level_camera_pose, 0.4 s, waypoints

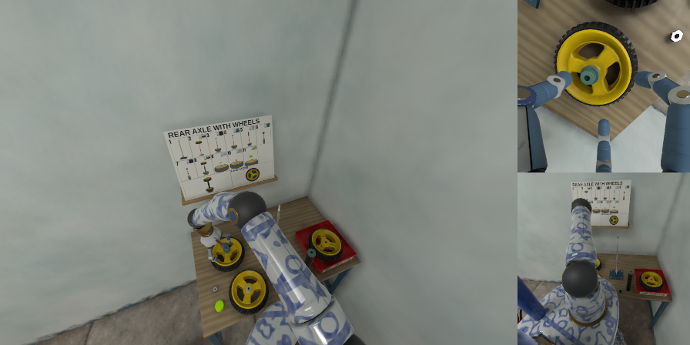R -191 823 454, 17 98 7, -90 18 -39, 87, tips 0 -52 147, 45 26 147, -45 26 147. Base. Camera 1573, 0 63 78, 100 0 0
R452706363517598507410518461087t500500500i500500500m500500500 B500500500

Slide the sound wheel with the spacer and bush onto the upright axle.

R444717357528594521426535442088t500501500i499500500m501499500
